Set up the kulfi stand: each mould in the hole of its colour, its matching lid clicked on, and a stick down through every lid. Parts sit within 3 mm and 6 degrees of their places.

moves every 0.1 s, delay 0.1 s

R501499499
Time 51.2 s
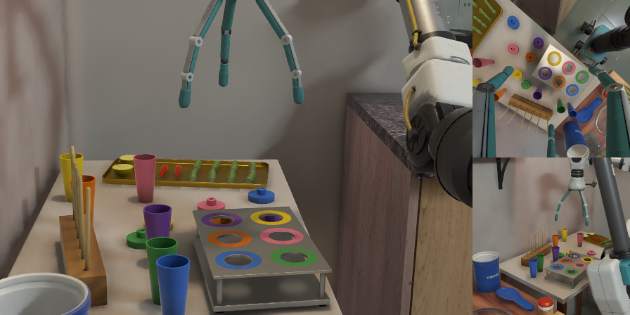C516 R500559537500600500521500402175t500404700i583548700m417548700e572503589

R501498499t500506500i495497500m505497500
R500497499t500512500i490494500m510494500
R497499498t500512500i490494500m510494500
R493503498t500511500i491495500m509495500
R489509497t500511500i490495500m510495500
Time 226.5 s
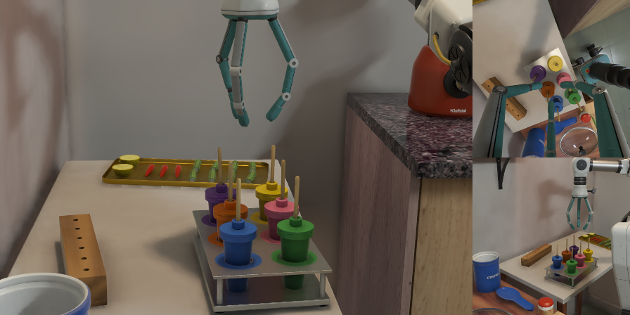C516 R506567536503600499564497423045t500471700i525515700m475514700e559502607

hold
hold
hold
hold
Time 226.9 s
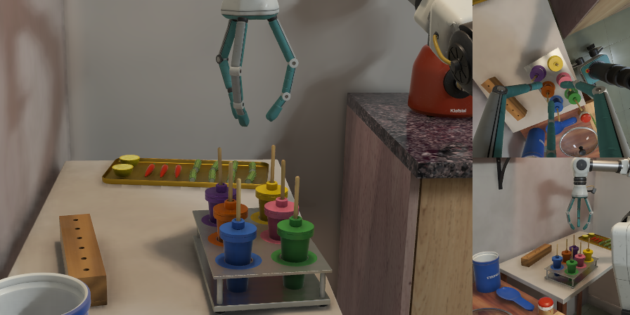C516 R506567536503600499564497423045t500471700i525515700m475514700e559502607

done
